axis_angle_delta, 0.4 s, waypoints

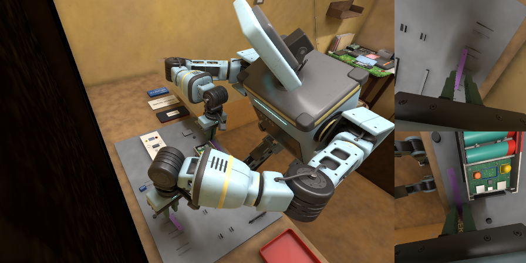R 354 -119 842, 0 -1 -100, 100 6 0, 10. L 646 118 877, 0 0 -100, 98 21 0, 19. Base. Camera 754 408 1483, -39 -62 -68, -87 49 5

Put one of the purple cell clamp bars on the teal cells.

right position: 0.1 0.3 2.0; rotation: 0.76 0.51 -0.40 0.4; gripper: 0.0
left position: 0.0 0.0 0.0; rotation: 0.01 -0.93 0.36 0.2
base: 0.0 0.0 0.0
